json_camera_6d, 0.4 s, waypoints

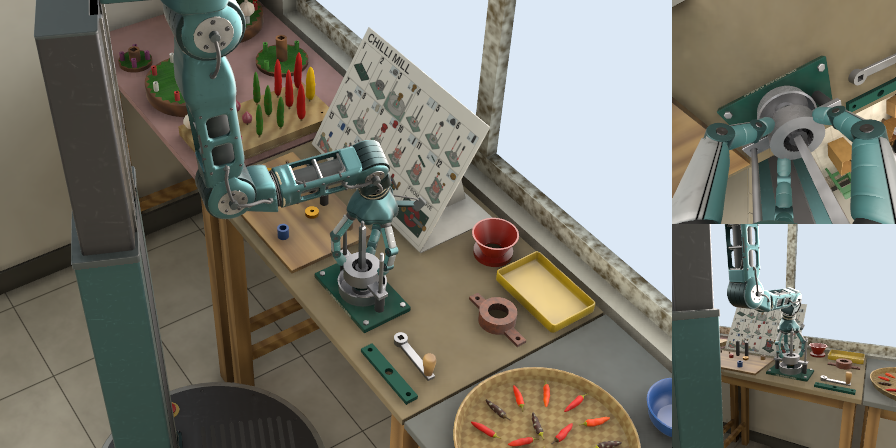R 59 67 2149, -10 89 45, -34 39 -85, 59, tips 0 -21 151, 40 23 152, -40 23 152. Base. Camera 1590, 0 -73 -68
{"arm": {"position": [0.059, 0.067, 2.149], "rotation": [0.933, 0.240, -0.267, -0.345, 0.392, -0.853], "gripper": 0.059, "thumb": [0.000, -0.021, 0.151], "index": [0.040, 0.023, 0.152], "middle": [-0.040, 0.023, 0.152]}, "base": [0.000, 0.000, 0.000]}

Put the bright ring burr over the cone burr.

{"arm": {"position": [0.058, 0.067, 2.149], "rotation": [0.933, 0.240, -0.268, -0.345, 0.390, -0.854], "gripper": 0.066, "thumb": [0.000, -0.025, 0.152], "index": [0.042, 0.024, 0.152], "middle": [-0.044, 0.025, 0.152]}, "base": [0.000, 0.000, 0.000]}
